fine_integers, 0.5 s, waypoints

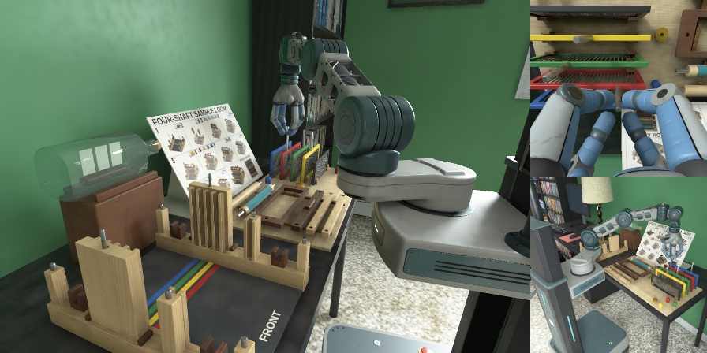R 452 -392 185, 0 0 -100, 81 59 0, 20, tips 0 -20 158, 19 0 157, 0 19 157, -19 0 157. Base. Camera 268 679 388, 23 -92 -33, -97 -25 2
45182,-39168,18485,-14232,-27997,48,1996,0,-1968,15753,1922,0,15726,0,1928,15734,-1948,0,15750,0,0,0

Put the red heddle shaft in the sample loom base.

45225,-39160,16673,-14266,-28014,14,201,0,-999,15762,994,0,15736,0,999,15743,-1016,0,15757,0,0,-4
